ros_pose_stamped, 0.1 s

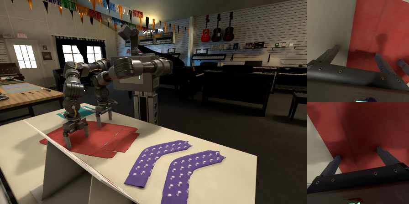R 614 -71 815, 0 -1 -100, -100 -4 0, 110. L 390 -71 828, 3 0 -100, 100 7 3, 109. Base. Camera 1098 591 1254, -88 -37 -30, -38 92 -2
right_pose: {position: {x: 0.6140, y: -0.0713, z: 0.8150}, orientation: {x: 0.721, y: -0.693, z: 0.003, w: 0.003}}
right_gripper: {position: 0.1100}
left_pose: {position: {x: 0.3902, y: -0.0713, z: 0.8285}, orientation: {x: 0.682, y: 0.731, z: 0.012, w: 0.012}}
left_gripper: {position: 0.1090}
base: {forward: 0.0000, left: 0.0000, turn_left: 0.000}

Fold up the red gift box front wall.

right_pose: {position: {x: 0.6031, y: -0.0641, z: 0.8027}, orientation: {x: 0.714, y: -0.700, z: -0.005, w: 0.009}}
left_pose: {position: {x: 0.3881, y: -0.0607, z: 0.8275}, orientation: {x: 0.691, y: 0.723, z: 0.012, w: 0.012}}
